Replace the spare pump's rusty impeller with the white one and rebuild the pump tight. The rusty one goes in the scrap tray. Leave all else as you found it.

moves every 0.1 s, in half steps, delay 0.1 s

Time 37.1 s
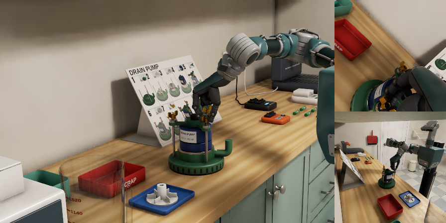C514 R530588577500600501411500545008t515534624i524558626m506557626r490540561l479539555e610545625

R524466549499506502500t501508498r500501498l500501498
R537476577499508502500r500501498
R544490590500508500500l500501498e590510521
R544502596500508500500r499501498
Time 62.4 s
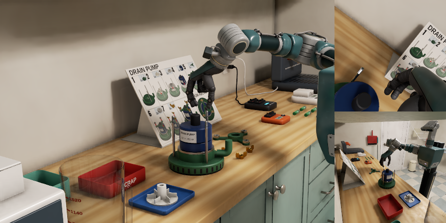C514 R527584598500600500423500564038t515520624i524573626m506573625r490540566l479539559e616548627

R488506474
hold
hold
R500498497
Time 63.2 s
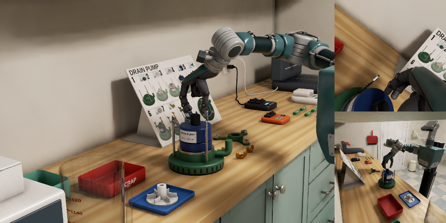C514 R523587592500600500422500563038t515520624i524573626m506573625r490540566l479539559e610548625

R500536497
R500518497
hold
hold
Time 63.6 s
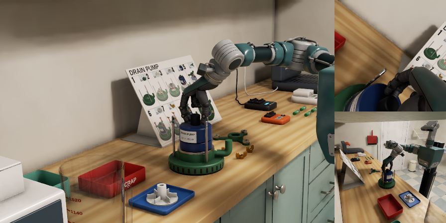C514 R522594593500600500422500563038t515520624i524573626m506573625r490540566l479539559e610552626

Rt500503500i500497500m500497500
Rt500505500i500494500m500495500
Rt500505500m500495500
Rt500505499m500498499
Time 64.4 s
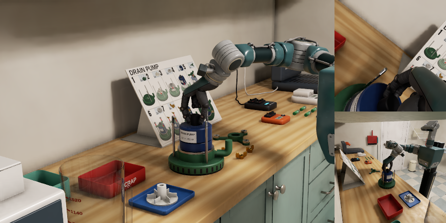C514 R523594593500600500422500563023t515527624i524566625m506566624r491540564l479539557e610552626

Rt504534486i498484495m499486494r500500497l501501498
Ri498483495m500485494l500500498
Rt504534486r499500497l500500498
Rl500500498
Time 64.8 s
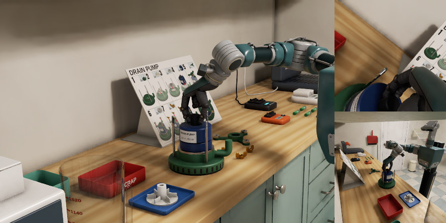C514 R523594593500600500422500563021t515528624i524564625m506565624r491540561l479540555e610552626

Rr500501497l500501498
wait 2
R500496497t503534485r500501499l500501499
R500490497
R500484497
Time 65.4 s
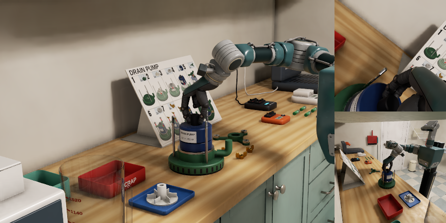C514 R523594593500600500422500563021t516528624i525564625m507565624r490541557l478541552e610552626

R500478497r499501499l500501499
R500472497
R501468496
R501472496
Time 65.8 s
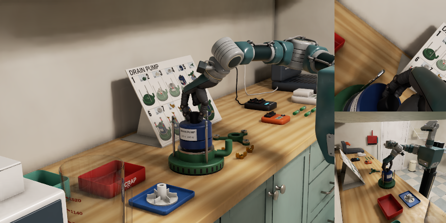C514 R522592593500600500422500563021t515529624i525565625m507566625r490542556l478542551e610551626

R501472496
hold
Rt504533486i496483494m499484492r500501500
hold
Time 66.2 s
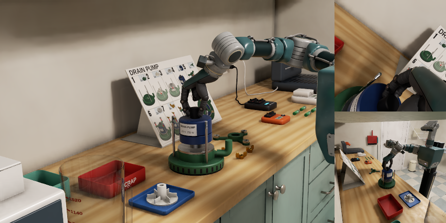C514 R523589593500600500422500563021t515529624i525565625m507566625r490542556l478542551e610549626

hold
R501484496
R501478496501500498500
R501470496e500484497
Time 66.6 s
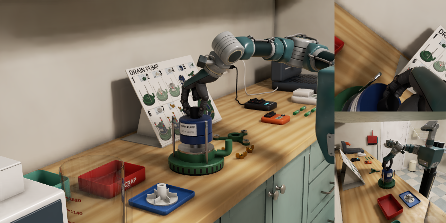C514 R523588593500600500422500563021t515529624i524565625m506566625r490543556l478542551e610549626

R501464496e500482497
R501454496e500482497
R500444497e501474496
R501432496e502466494
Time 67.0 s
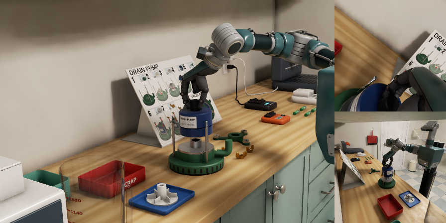C514 R523582593500600500422500563021t515529624i524565625m506566625r490543556l478542551e610546625

R501420496e499464492
R500418497e498464490
R499428504e501472493
R500440524e511482499
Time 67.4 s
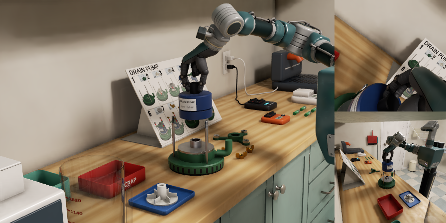C514 R522568593500600500422500563021t515529624i524565625m506566625r490543556l478542551e609539623

R504452548e522492505
R506468573e534502513
R506482592e537512516
R504504600e535522517
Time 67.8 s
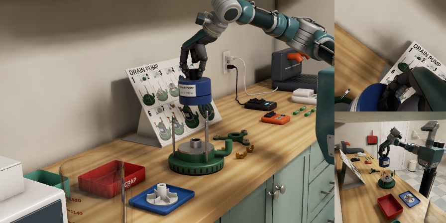C514 R523561605500600500422500563021t515529624i524565625m506566625r490543556l478542551e613537624

R504520600e535528517
R503542592e535534517
R505560580e531542516
R504578564502502501500e530548515
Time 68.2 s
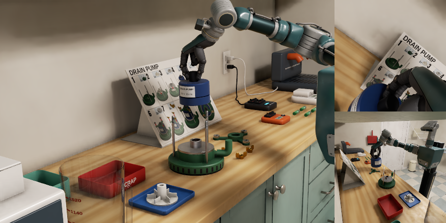C514 R524569626501600500422500563021t515529624i524565625m506566625r490543556l478542551e620543627

R502588547e524550512
R501594530e521548510
R502594520500500500500e510546506
R501584511e507540504
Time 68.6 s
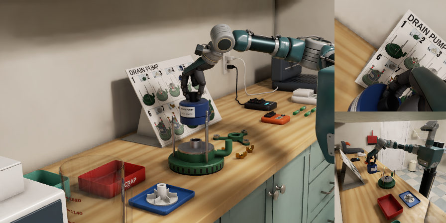C514 R524589636500600500422500563021t515529624i524565625m506566625r490543556l478542551e625553630

R500570506e506532502
R500548500e502524501
R500534497e502518501
R501524496e500512500
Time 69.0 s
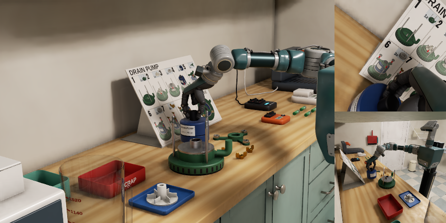C514 R524604637501600500422500563021t515529624i524565625m506566625r490543556l478542551e627560631

R503518497e500508500
R501510498e500506500
R500508497e496508499
R500502497e500504500
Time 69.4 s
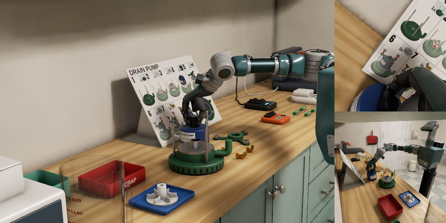C514 R524609637500600500422500563021t515529624i524565625m506566625r490543556l478542551e627562631

Re500500500
hold
hold
R501502496t503525491i498487496m500487495
R501500496t501509498i499496499m500496499
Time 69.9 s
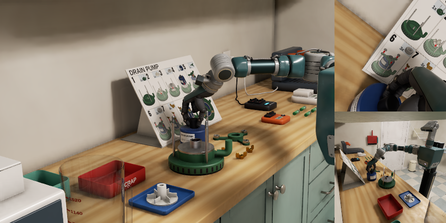C514 R524610637500600500422500563021t515529624i524565625m506565625r490543556l478542551e627563631

R501498496t500499500i500501500m500501500
Rt500499500i500501500m500501500
R501498496t500499500i500502500m500502500
R501492496t500498500i500502500m500502500
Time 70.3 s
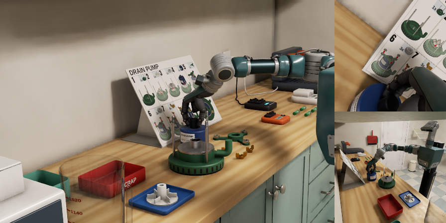C514 R524610637500600500422500563025t515527624i524567626m506567625r490543556l478542551e627563631

R500472497t500494500i500505500m500505500r500499501l500499501
R500446494t500494500i500506500m500507500r500500503l501498504
R501420480i500504500m500505500r500498506l500499503
R501408456m500501500r500499503l501498505e490456497
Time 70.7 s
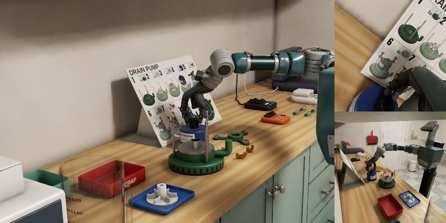C514 R524604637500600500423500563035t515522624i524572626m506573625r490542557l478541552e626561631

R498418425t500497500i500503500m500501500r500497504l500500503
R497438402r500498503l500500503
R497462387r500499503l500500502
R495474383r500500502
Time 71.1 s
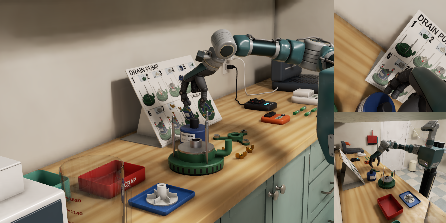C514 R524589624500600500423500563041t515519624i524575626m506575625r490539563l478540557e623553630

R496488381
R497494387r500501501l501500501e449482483
R497500408r500501501
R498504435l500499501
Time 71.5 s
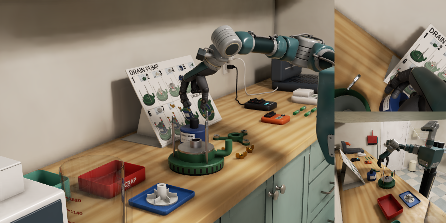C514 R523585601500600500423500563043t515518624i524576626m506576625r490540565l478540559e614549627

R500506466l500499501
hold
R501500496
hold
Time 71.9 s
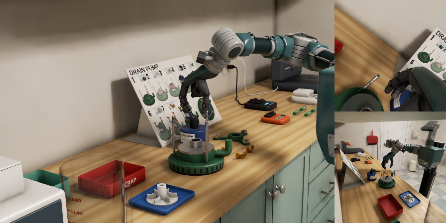C514 R523586592500600500423500563043t515518624i524576626m506576625r490540566l478539560e609548625

R500504497
R500520497
R500542497
R500566497
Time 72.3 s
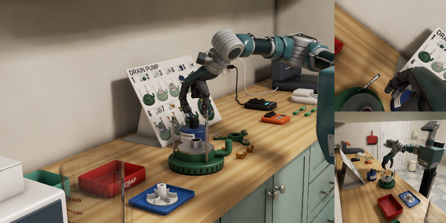C514 R523587592500600500423500563043t515518624i524576626m506576625r490540566l478539560e609549625

R501578498
R501582498500502500500e505536504
R500576497t500502500i499496500m500497500
R500556497t500505500i499494500m500495500
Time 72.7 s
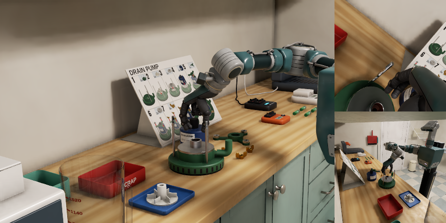C514 R523602592500600500423500563043t515518624i524576626m506576625r490540566l478539560e609557626

R501534496i500494500m500495500
R501516498t500504500i500494500m500495500
Rt500503500i500494500m500495500
R500500497t500504500i500499500m500500499
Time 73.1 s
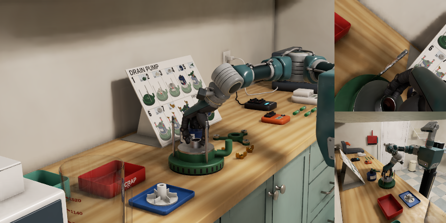C514 R523611592500600500423500564032t515523624i524570626m506571626r490540566l478539560e609561626

Rt500504499i500497499m500498499l500500499
Rt501513497i499493498m500494498r500500498l501500498
Rt502520494i498488496m500489496r500500497l501500497
Rt502521494i498487496m500489496r500500497
Rt502521494m500488496r500500497l501500497
R503496497r500500497
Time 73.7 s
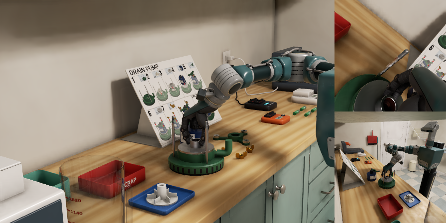C514 R523611592500600500423500564028t515525624i524567625m506569625r490540563l479539557e609561626

R501484496m499489497r500500497l501501498
R500466497r500500497l500500498
R500444497
R500426497r500501497l500500498
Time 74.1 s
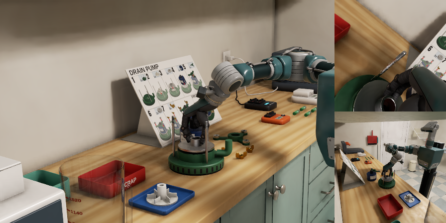C514 R523609592500600500423500564028t515525624i524567625m506568625r490540560l479540554e609560626

R500406497
R500396494e500448494
R500408497t501522494i499488497r499501499l500501499e501448493
R493428499
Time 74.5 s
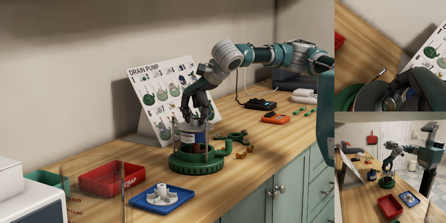C514 R523591592500600500423500564028t515525624i524567625m506568625r490541557l479540552e609552625

R467450508500502500500
R436464519500506500500r500502499l500501499
R414478529500508500500
R403486533502510501500
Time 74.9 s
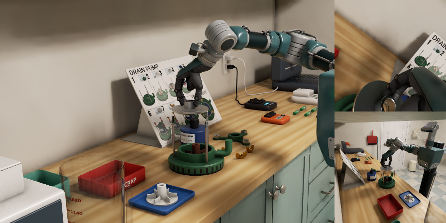C514 R516580595500600500424501565028t515524624i524567625m506568625r490542556l478541551e605546623

R399492535502510501500
R396496535502510501500e428496452
R399510535502510501500e425502446
R406524533502510501500e429514445
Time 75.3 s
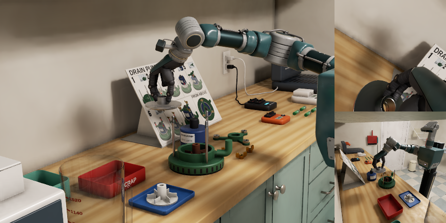C514 R496579602501600499429501570028t515524624i524567625m506568625r490543556l478541551e590545614

R425556526502510501500e445532456
R448582518503510503500e458546469
R472602511503510503500e478552486
R489608504502510501500e485554493
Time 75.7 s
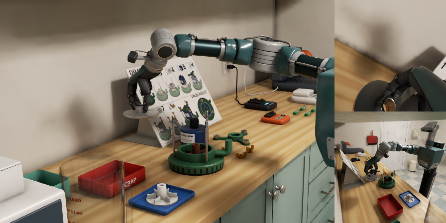C514 R480589608501600500434501575028t515525624i524567625m506568625r490543556l478541551e578550605

R497610500500510503500e491558498
R500606497502510501500e491560495
R501594496502508501500t503522494m500489496e491552492
R501580496500506500500e492540491
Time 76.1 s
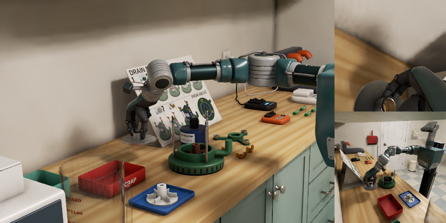C514 R478611609500600500439500579028t515525624i524567625m506568625r490543556l478541551e576561604

R501552498500504500500
R501532498
hold
hold
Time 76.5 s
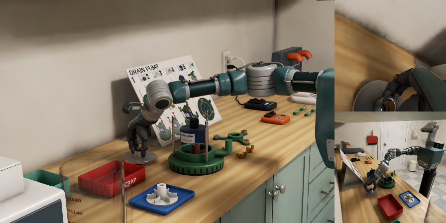C514 R478624609500600500442500581028t515524624i524567625m506568625r490543556l478541551e576567603

hold
R501502496t502517496i498491498m500492497
R501500496t501506499i499497499m500497499
Rt500499500i500501500m500501500
R501494498t500499500m500501500
R503472497t500498500i500501500m500502500
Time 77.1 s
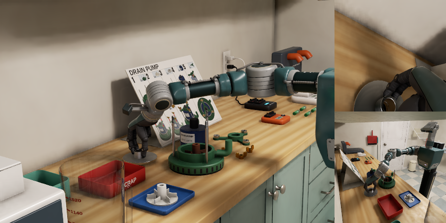C514 R478624609500600500442500581031t515523624i524568626m506569625r490543556l478541551e575567603

R503442497500498500500t500500499m500500499
R508410494502494501500t500499500i500501500m500501500
R519394490500488500500i500503500r500499502l500499502e518444518
R538392483500486500500t500500501r500498506l501498505
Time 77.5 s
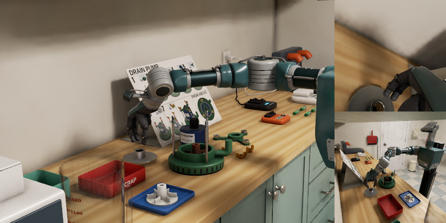C514 R479611608500600501439500580033t515522624i524569626m506571625r490543556l478541551e577563605

R555398479500486500500t500501500r500499504
R573416470500488500500r500497504
R588430465498488499500r500498504l500500502
R599450461500486497500e572474545
